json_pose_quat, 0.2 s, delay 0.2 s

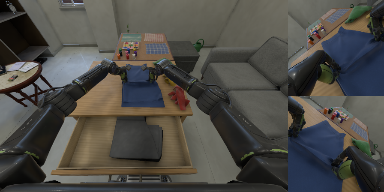R 687 -47 810, -1 14 -99, 99 14 1, 3, tips 15 38 122, 21 50 126, 5 63 123, -12 51 120, -27 51 110. L 691 137 809, -2 -13 -99, -99 14 0, 1, tips 13 -39 122, 22 -49 125, 4 -60 122, -12 -56 120, -28 -86 110. Base. Head 0 50. Camera 102 0 1336, 64 0 -77, 0 -100 0
{"right": {"position": [0.687, -0.047, 0.810], "rotation": [0.050, -0.655, -0.753, -0.047], "gripper": 0.003, "thumb": [0.015, 0.038, 0.122], "index": [0.021, 0.050, 0.126], "middle": [0.005, 0.063, 0.123], "ring": [-0.012, 0.051, 0.120], "little": [-0.027, 0.051, 0.110]}, "left": {"position": [0.691, 0.137, 0.809], "rotation": [0.050, 0.654, -0.753, 0.042], "gripper": 0.001, "thumb": [0.013, -0.039, 0.122], "index": [0.022, -0.049, 0.125], "middle": [0.004, -0.060, 0.122], "ring": [-0.012, -0.056, 0.120], "little": [-0.028, -0.086, 0.110]}, "base": [0.000, 0.000, 0.000], "head": [0.000, 0.871]}

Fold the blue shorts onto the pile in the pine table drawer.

{"right": {"position": [0.687, -0.035, 0.797], "rotation": [0.050, -0.654, -0.753, -0.048], "gripper": 0.000, "thumb": [0.019, 0.067, 0.108], "index": [0.019, 0.028, 0.115], "middle": [0.005, 0.063, 0.122]}, "left": {"position": [0.690, 0.148, 0.795], "rotation": [0.050, 0.654, -0.754, 0.042], "gripper": 0.000, "thumb": [0.020, -0.064, 0.109], "index": [0.018, -0.028, 0.115], "little": [-0.027, -0.086, 0.110]}}
